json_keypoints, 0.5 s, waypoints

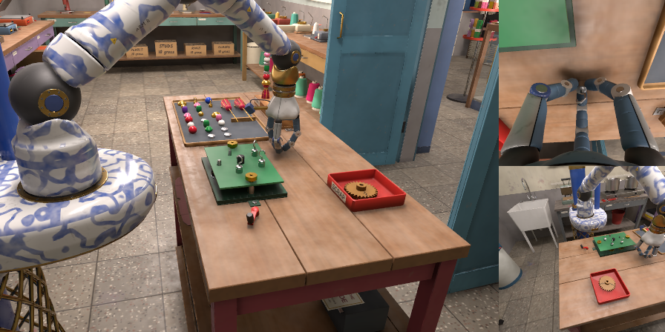R 578 210 872, 0 2 -100, 57 82 1, 11, tips 0 -15 146, 12 7 145, -11 6 145. Base. Camera 219 -740 1300, 25 87 -44, 96 -27 2
{"arm": {"points": [578.4, 207.7, 991.6, 569.3, 196.7, 871.4, 587.1, 222.5, 871.8], "thumb": [0.0, -14.7, 145.6], "index": [11.8, 6.9, 144.8], "middle": [-11.0, 6.4, 144.9]}, "base": [0.0, 0.0, 0.000]}

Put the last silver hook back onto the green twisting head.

{"arm": {"points": [519.7, 184.3, 1066.2, 514.5, 176.9, 946.2, 524.3, 194.4, 946.3], "thumb": [0.0, -9.2, 143.2], "index": [4.2, 2.2, 140.9], "middle": [-3.6, 2.6, 141.2]}, "base": [0.1, 0.0, 0.000]}
